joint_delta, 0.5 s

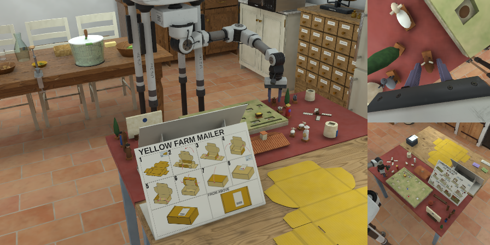R joints -98 91 100 101 91 79 29, 577 376 27, 0 -1 -100, -52 -85 0, 40. Torso joints 637. Base. Camera 2059 -751 847, -82 33 -46, 40 92 -5

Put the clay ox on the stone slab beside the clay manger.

R500500500500500499499463 B500500500
